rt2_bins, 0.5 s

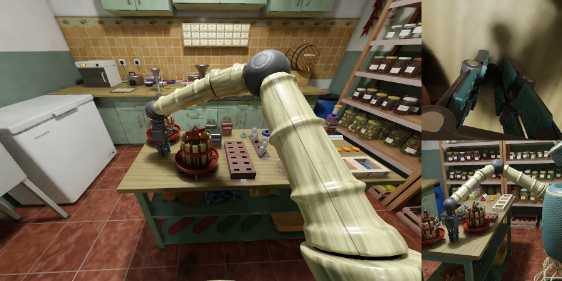R 782 140 23, 0 0 -100, -96 29 0, 20. Base. Head -9 33. Camera 138 -14 488, 83 -13 -54, -16 -99 0

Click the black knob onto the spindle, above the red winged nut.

0 128 128 168 128 128 128 232 128 128 128 128 128
